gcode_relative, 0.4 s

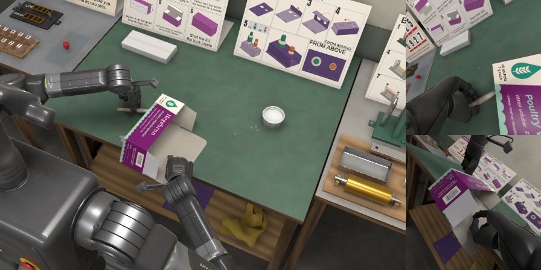R 369 -132 794, 16 15 -98, 89 41 21, 0, tips 32 78 95, 28 110 121, 5 40 64, -10 38 59, -22 37 54. L 531 95 839, -19 -9 -98, -90 -39 21, 8, tips 15 -35 124, 24 -58 125, 6 -58 124, -10 -42 56, -22 -42 51. Base. Camera -232 -493 1976, 54 24 -81, 42 -91 1

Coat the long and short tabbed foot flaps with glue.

T2 G91 G1 X0.6 Y5.8 Z-0.1 A0.0 B0.0 C0.0 S0.0
